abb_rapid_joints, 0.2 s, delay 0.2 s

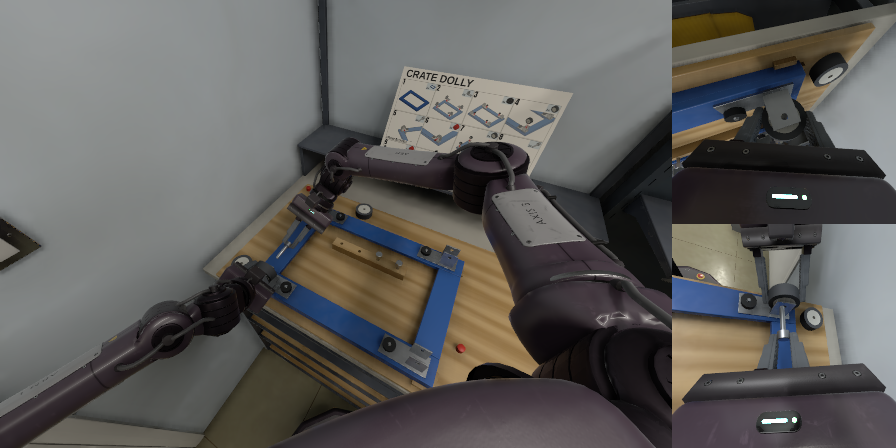R joints 86 29 -103 64 -53 46 -7, 567 -55 116, -19 70 -69, 66 61 43, 16. L joints 45 46 -77 116 -16 -48 46, 515 33 81, 68 -35 -65, 70 59 41, 59. Torso joints 773. Base. Camera 132 -27 643, 63 -23 -74, -34 -94 0
T_ROB_R: MoveAbsJ [85.6,29.3,-103.4,64.2,-52.7,45.8,-6.7], vmax, fine, tool0;
T_ROB_R: g_MoveTo 16.4;
T_ROB_L: MoveAbsJ [44.9,46.5,-76.6,115.7,-16.2,-48.0,45.6], vmax, fine, tool0;
T_ROB_L: g_MoveTo 58.6;
Set_torso [772.7];
Set_base [0.0,0.0,0.0];

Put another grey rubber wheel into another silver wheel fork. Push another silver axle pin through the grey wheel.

T_ROB_R: MoveAbsJ [85.1,25.7,-105.0,58.1,-54.0,52.0,-7.2], vmax, fine, tool0;
T_ROB_R: g_MoveTo 0.0;
T_ROB_L: MoveAbsJ [44.9,46.6,-76.6,115.8,-16.3,-48.1,45.5], vmax, fine, tool0;
T_ROB_L: g_MoveTo 49.0;
